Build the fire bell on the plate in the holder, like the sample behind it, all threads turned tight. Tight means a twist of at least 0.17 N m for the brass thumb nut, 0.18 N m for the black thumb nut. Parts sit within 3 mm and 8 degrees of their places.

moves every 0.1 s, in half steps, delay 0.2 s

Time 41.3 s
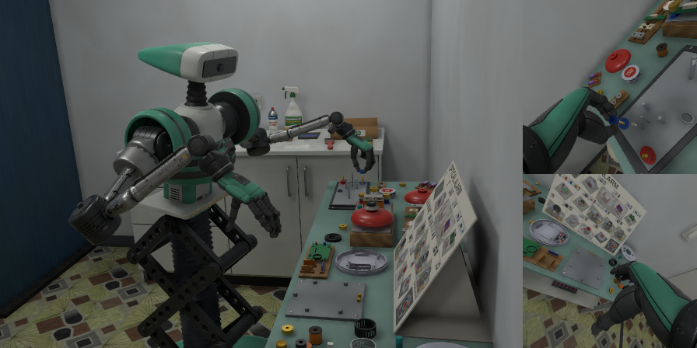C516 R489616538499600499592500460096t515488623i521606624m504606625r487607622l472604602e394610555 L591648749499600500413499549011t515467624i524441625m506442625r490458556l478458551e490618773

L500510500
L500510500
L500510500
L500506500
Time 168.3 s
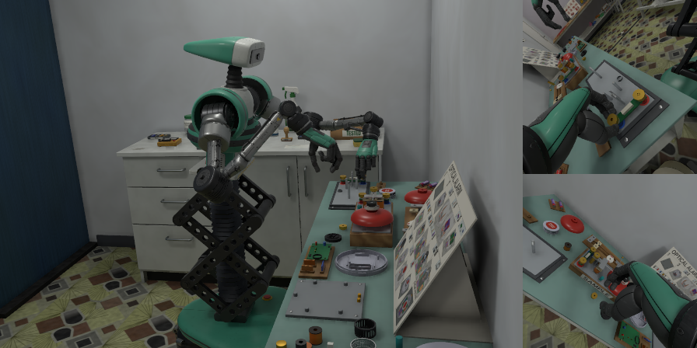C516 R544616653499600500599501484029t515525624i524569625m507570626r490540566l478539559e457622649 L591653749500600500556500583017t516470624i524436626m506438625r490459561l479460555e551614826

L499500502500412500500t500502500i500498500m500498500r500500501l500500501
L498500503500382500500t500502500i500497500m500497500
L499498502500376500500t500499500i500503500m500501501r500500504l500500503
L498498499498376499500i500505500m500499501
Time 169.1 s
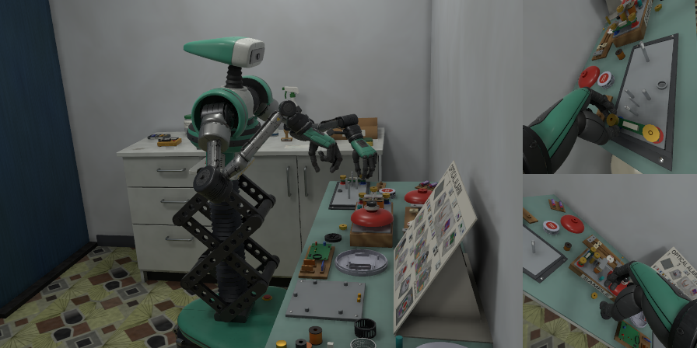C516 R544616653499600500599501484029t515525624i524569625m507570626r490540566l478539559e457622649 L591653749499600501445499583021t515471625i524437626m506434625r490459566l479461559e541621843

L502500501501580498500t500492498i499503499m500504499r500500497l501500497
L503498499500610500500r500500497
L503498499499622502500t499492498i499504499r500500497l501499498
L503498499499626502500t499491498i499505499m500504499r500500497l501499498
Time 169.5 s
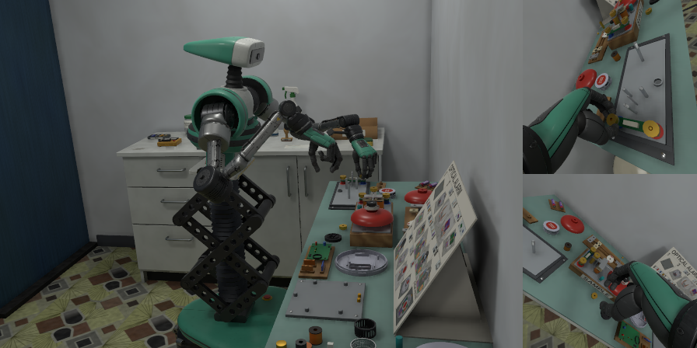C516 R544616653499600500599500484029t515525624i524569625m507570626r490540566l478539559e457622649 L591653749500600502478498597018t516469624i523436625m506436625r490460562l479461556e543619842

L501498498497624501500t499490497m500505498r500500497l500500498
L501498498497592501500l500500498
Lt498489497i500506498r500499497l500500498
L498498499500512500500l500499498
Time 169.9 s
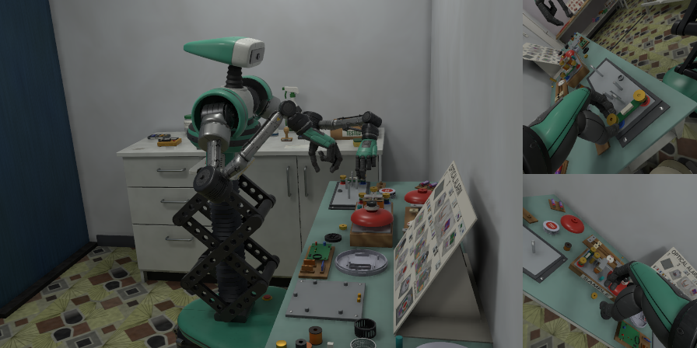C516 R544616653499600500599501484029t515525624i524569625m507570626r490540566l478539559e457622649 L591653749500600500554500584017t517469624i523437625m506436625r490460559l479460554e551614827

hold
Lt499490497i499504499
L501498498500502500500t500495499i499502500m500502500
Lt501500500i500499500m500499500l500501501
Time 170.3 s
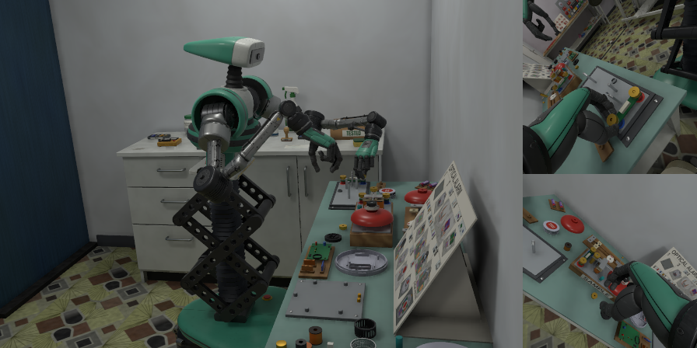C516 R544616653499600500599501484029t515525624i524569625m507570626r490540566l478539559e457622649 L591653749500600500558500582017t516469624i524437625m506436625r490459557l479459552e551613826

L498500499500470500500t500501500i500499500
L498500499502420501500t500502500i500498500m500498500
L499500502500388500500t500501500i500498500m500497500
L499498502498382499500t499500500m500500501r500501503l501500502
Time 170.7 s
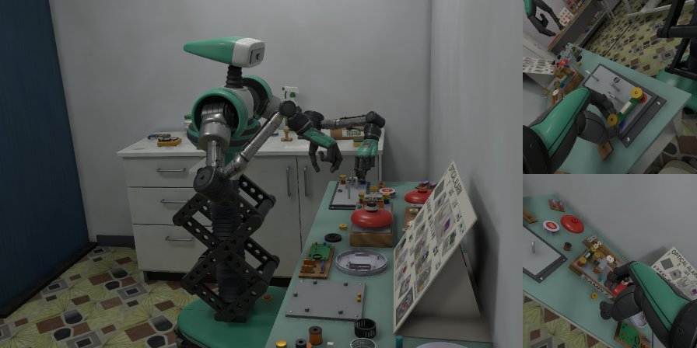C516 R544616653499600500599501484029t515525624i524569625m507570626r490540566l478539559e457622649 L591653749500600501546499589020t516471624i524436625m506435625r490459557l478460552e551614827

L497498501498382499500i500504500m500504500r500501509l501501507
L497500498500382500500i500503500
L498500499497404501500i500504500m500505500
L500498500497446501500t500497499i499500500m500502499
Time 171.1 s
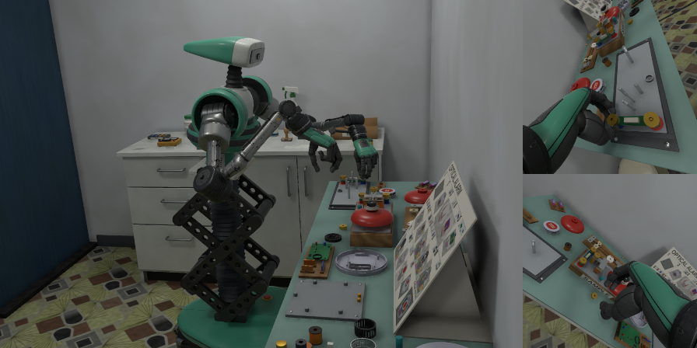C516 R544616653499600500599501484029t515525624i524569625m507570626r490540566l478539559e457622650 L591653749500600501466499594021t515472624i524436625m506436626r491460563l479461557e543619842

L501500503500506500500t501492498i499502499m500503498r500500499l500499499
L499500502503566499500t502487497i499504499m499505498r500500497l500500497
L502500501502604501500t502487497i499505499m499505498
L502500501499616502500t500489497i499507498m500506498r500500497l501500497
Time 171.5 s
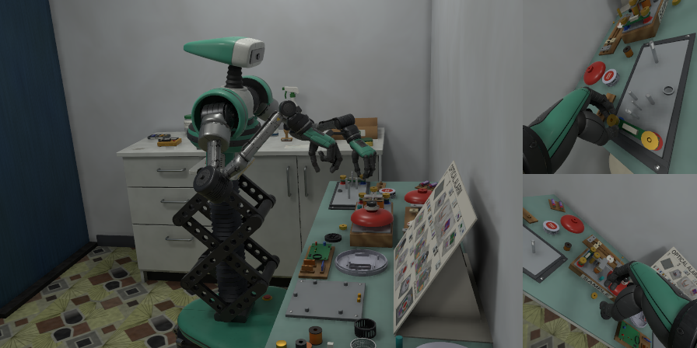C516 R544616653499600500599501484029t515525624i524569625m507570626r490540566l478539559e457622649 L591653749500600501454499589018t516469624i524436625m506437625r490460564l479461558e542620843

L501500498499620502500r500500497
L501500498500622500500l501499498
L501498498498606499500t499494498i499504499m500503499l500500499
L500498500497564501500t500498500i500501500m499500500r500500501l500500501
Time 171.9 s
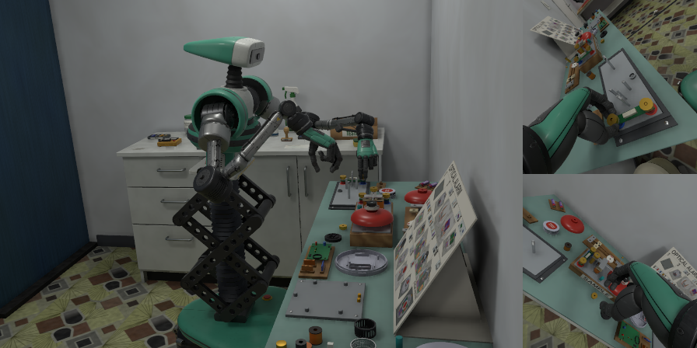C516 R544616653499600500599501484029t515525624i524569625m507570626r490540566l478539559e457622649 L591653749500600501524499597017t517469624i524437625m506438625r491460561l479461555e547616837

L500498500500508500500t501500500i500499500m500499500r500500502
L499500502503444499500t500501500i500498500m500498500
L499500502503400499500t499501500i500497500m500497500
L498500503500382500500t500502500i500497500m500497500
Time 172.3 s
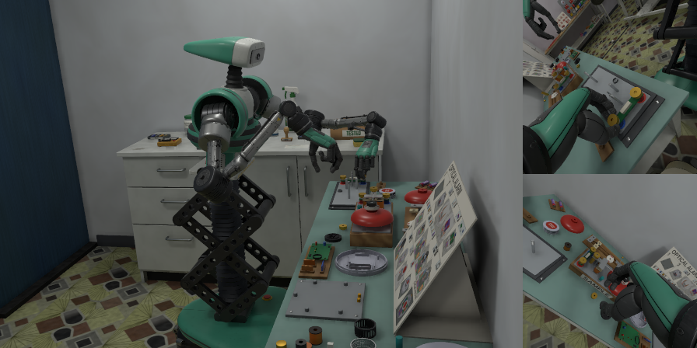C516 R544616653499600500599501484029t515525624i524569625m507570626r490540566l478539559e457622649 L591653749500600501552500585020t517471624i524435625m506437625r491460562l479461556e551613827

L497498501498380499500t498500500i500504500m500504500r499500504l500500504
L498498499498380499500
L497498498498390499500i500505500
L498498499498430499500t500497499i499501499m500501499
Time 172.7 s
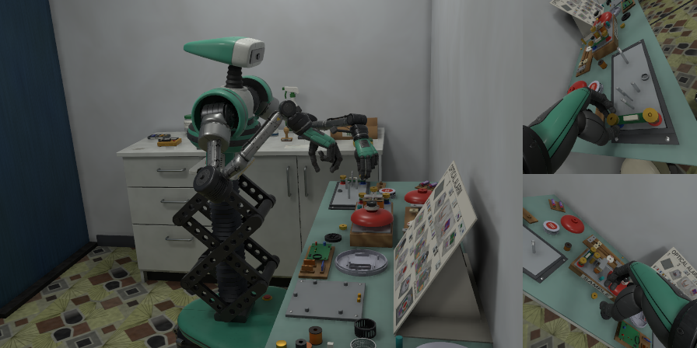C516 R544616653499600500599501484029t515525624i524569625m507570626r490540566l478539559e457622649 L591653749499600502465498594021t515472624i524436626m506437626r490460565l479461559e543618843

L500500500498480499500t501491498i499502499m500503498r500500498l500500498
L501502503500542500500t501487496i499504498m500505497r500500497
L501500503500590500500t500493499i500501500m500503499l501500497
L502500501500614500500i500502500r500500497l501499497
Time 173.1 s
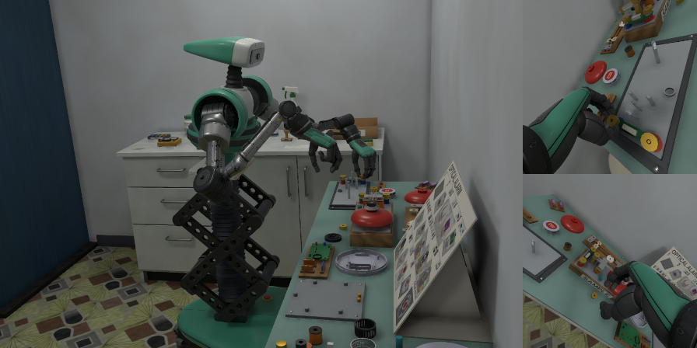C516 R544616653499600500599501484029t515525624i524569625m507570626r490540566l478539559e457622649 L591653749500600501447499585018t516470624i523437625m506437625r490460565l478461558e542619844

L503500499500620500500t499493498i499504499m500505498r500500497
L503500499500622500500t499491497i499505498l500500498
L501500498499620502500t499492498i499504499r500500498l500500498
L501498498499584502500t500497500i500501500m500502500r500499500l501500500
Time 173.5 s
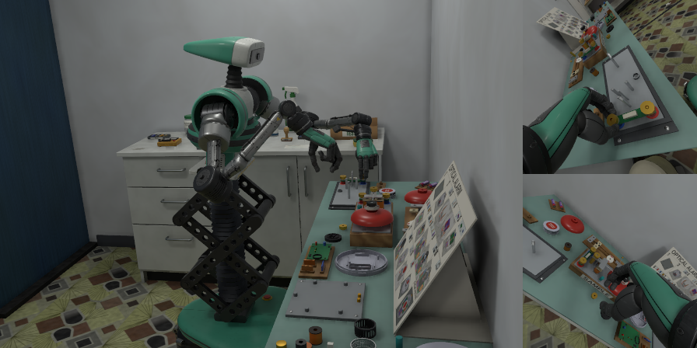C516 R544616653499600500599500484029t515525624i524569625m507570626r490540566l478539559e457622649 L591653749500600501514499599018t516469624i523437625m506437625r490460562l479460555e546616839

Lt500501500i500499500m500499500r500500501l500500501
L500500500500468500500t500501500i500498500m500498500
L500500500500414500500t499502500i500498500m500497500l500500501
L499500502500386500500t499502500i500497500m500497500
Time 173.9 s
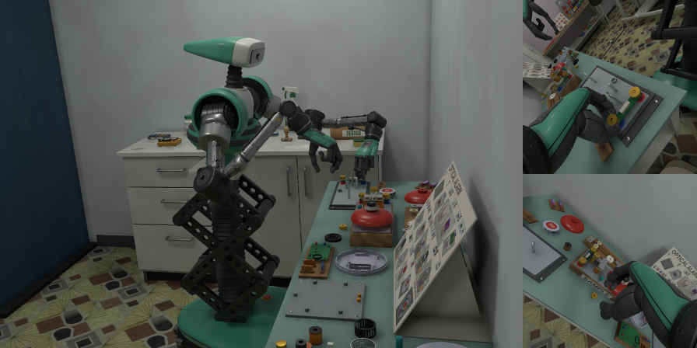C516 R544616653499600500599501484029t515525624i524569625m507570626r490540566l478539559e457622650 L591653749500600501550499586020t517471624i523436625m506436625r490460562l478460555e551613828

L497498501498382499500t498499500i500499500m500501500r500500504l501501504
L496498499498382499500t499495500m500505500e464528551
L497498498497382501500t499495500i500499500e467538521
L500498500497412501500t500499500m500501500l500500501
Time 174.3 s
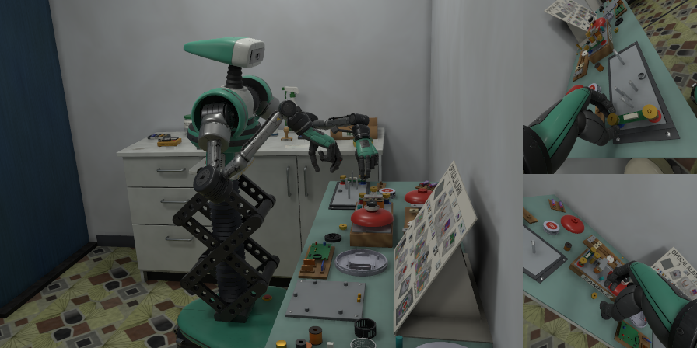C516 R544616653499600500599501484029t515525624i524569625m507570626r490540566l478539559e457622650 L591653749500600501483499598023t516471624i524433625m506434625r490460564l479461558e545616841

L500498500500456500500t501496499i500502500m500503499
L500500500502518501500t502490497i500505499m500504498r500500497l500500498
L500502500502574501500t501490497l501500497
L500500500500608500500t501496499i500501500m500501499r500500497
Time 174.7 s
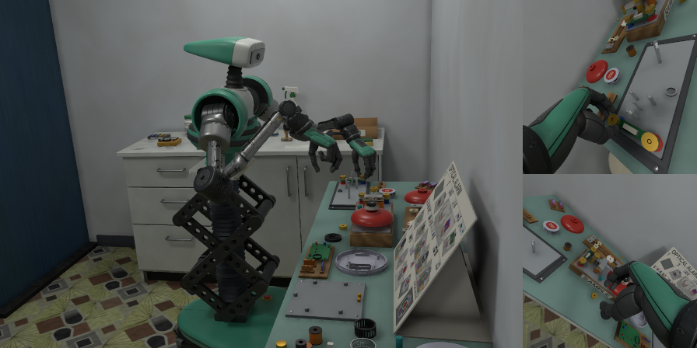C516 R544616653499600500599501484029t515525624i524569625m507570626r490540566l478539559e457622649 L591653749499600501443499582018t515469624i524435625m506437625r490460565l479461559e541621843

L501500498500618500500t500495499i499502500m500502499r500500497l501499497
L501500498500620500500t500494498i499503499m500503498r500500497
L501500498500624500500t499492498i499504499m500504499r500500497l500500498
L498498499497600501500t499491497m500504499r500500497l500500498
